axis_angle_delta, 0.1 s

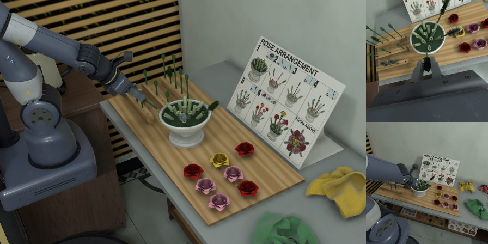R 350 -40 1058, 63 1 -78, 1 -100 0, 21. Base. Camera -77 -1223 1841, 35 73 -58, 88 -47 -6

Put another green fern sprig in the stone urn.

position: 1.0 -0.6 -1.4; rotation: -0.12 -0.99 0.00 1.6; gripper: 0.0
base: 0.0 0.0 0.0
